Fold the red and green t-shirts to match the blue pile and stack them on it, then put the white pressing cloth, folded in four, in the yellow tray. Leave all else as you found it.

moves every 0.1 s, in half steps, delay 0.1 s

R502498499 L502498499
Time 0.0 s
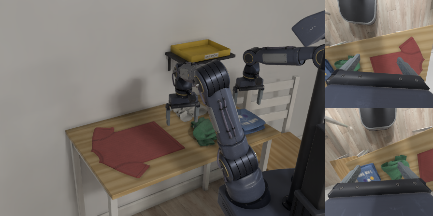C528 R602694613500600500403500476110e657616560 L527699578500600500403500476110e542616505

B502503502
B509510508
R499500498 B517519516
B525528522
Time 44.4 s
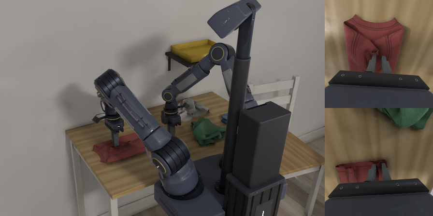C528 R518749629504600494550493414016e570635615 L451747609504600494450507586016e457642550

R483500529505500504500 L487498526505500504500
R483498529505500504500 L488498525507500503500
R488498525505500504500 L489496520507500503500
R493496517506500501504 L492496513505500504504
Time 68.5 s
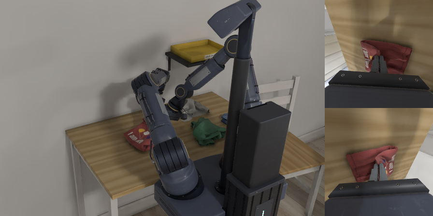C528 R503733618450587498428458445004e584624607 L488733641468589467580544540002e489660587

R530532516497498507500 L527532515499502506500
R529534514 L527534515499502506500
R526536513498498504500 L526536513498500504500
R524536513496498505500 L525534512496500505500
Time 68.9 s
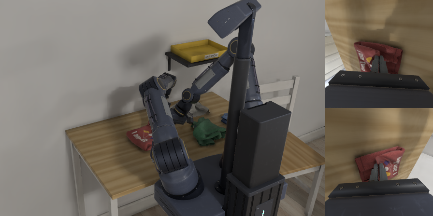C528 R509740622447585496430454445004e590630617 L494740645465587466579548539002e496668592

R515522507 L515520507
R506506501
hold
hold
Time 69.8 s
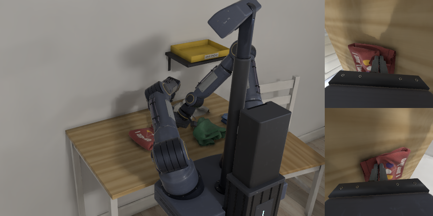C528 R512745624446584494432451445004e593635623 L498745647463586464578550538002e501674595

hold
R501498497505502494510 L499498498505500494510
R499498496508502487507 L497496499508498487509
R497496495509504484500 L496496498510498483500
R500498500509506484512 L499498498510498483512
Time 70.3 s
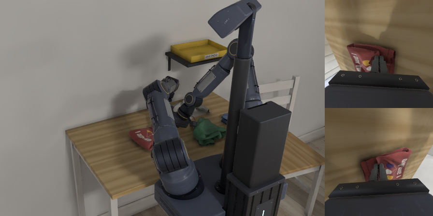C528 R512745624449586497429456445004e588632619 L497745647467588467580545540004e498671594

R502498499511504485500 L503498501510498483500e460492488
R503500501510504483500 L503498501510496483500
R504500502512506479500 L506502501511496480500
R507500503515508475500 L507500503513496476500
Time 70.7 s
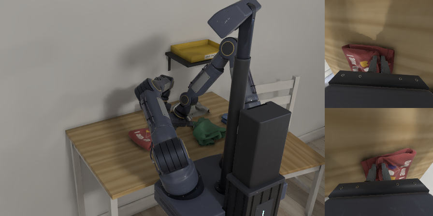C528 R513745624460591504423469445016e578626608 L498745648479594473584532544011e490668591

R508500502515508475500 L508500502516496474500
R511500505516508477500 L509500503515496475500
R512500506512506482500 L513500505510498483500
R516498509508502490500 L517500507505498489500
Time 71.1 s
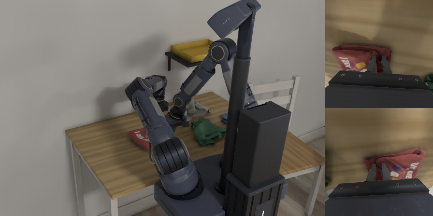C528 R514745625477596516416488447016e565624592 L499745649496598482586512549016e481666586

R524500513504502495500 L522498511503500493500
R526500513502502496500 L526500513504500495500
R529500514501502494500 L530498516504500495500
R529498514504500495500 L529498514504498495500
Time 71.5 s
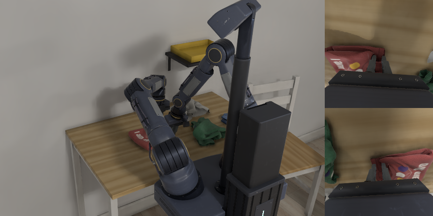C528 R519745628483596520414495448016e563623589 L504745651503599486587505550016e481667587

R526498513504500495500 L525498512504498495500
R522496511504502495503 L521496510504500495503
R517486507 L516486509502500496503
R512472504502500499504 L512472506
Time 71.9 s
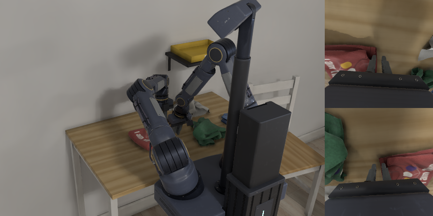C528 R524745631486597522414500449016e564623589 L509745654507599488586500550016e483668588

R508460502500500500500 L509460503
R504454499500500500505 L504454499500500500506
R498456497 L497456495
R487464492500500500505 L488462489500500500505
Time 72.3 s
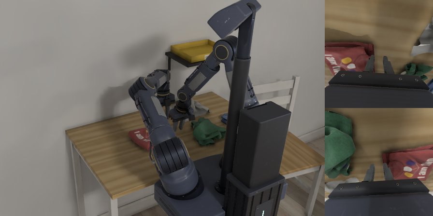C528 R526738632487597522414500449025e570619586 L511738656507599488586500551025e485665588

R473466482 L473466482
R461468471500500500505 L460468477500500500505
R449470462 L447468469
R439470457500500500505 L435470462500500500505
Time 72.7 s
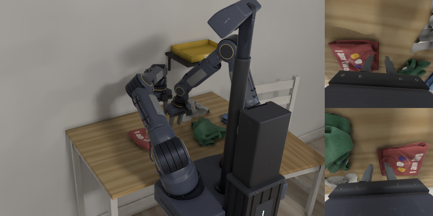C528 R521730628487597522414500449035e572617582 L505730652507599488586500551035e481660584

R429472450 L426472456
R429476450 L425476455
R454486466 L450484469
R484496487
